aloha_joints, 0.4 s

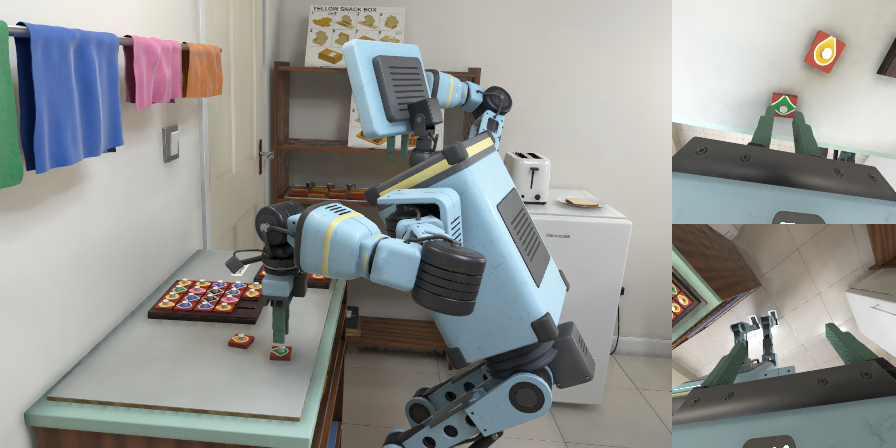R joints 38 129 34 121 143 -96 44, 311 -300 1133, 0 0 -100, 0 -100 0, 110. L joints 114 123 -71 133 101 -95 31, 228 516 917, 0 0 -100, 34 -94 0, 26. Torso joints 326. Base. Camera -266 1342 1392, 41 -87 -27, -90 -43 3
[1.981, 2.150, -1.241, 2.323, 1.767, -1.656, 0.537, 0.24, 0.658, 2.255, 0.585, 2.107, 2.502, -1.681, 0.775, 1.00, 0.326, 0.000, 0.000, 0.000]

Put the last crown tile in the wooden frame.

[1.971, 2.156, -1.278, 2.331, 1.741, -1.617, 0.534, 0.20, 0.658, 2.256, 0.585, 2.107, 2.503, -1.681, 0.776, 1.00, 0.326, 0.000, 0.000, 0.000]
